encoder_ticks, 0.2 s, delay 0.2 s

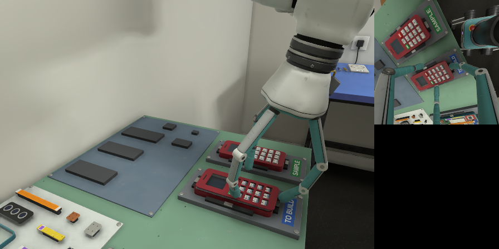R joints 91 8 -91 124 -107 92 151, 305 104 839, 19 9 -98, -81 58 -10, 78, tips 0 -45 199, 39 23 200, -39 23 199. Torso joints 277. Base. Camera 117 402 1105, 70 -57 -43, -63 -78 -1
3085,2140,1014,3465,833,3092,3769,78,0,-45,199,39,23,200,-39,23,199,277,0,0,2048

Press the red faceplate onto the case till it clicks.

3085,2141,1015,3461,833,3091,3765,78,0,-44,199,39,23,200,-39,23,199,277,0,0,2048
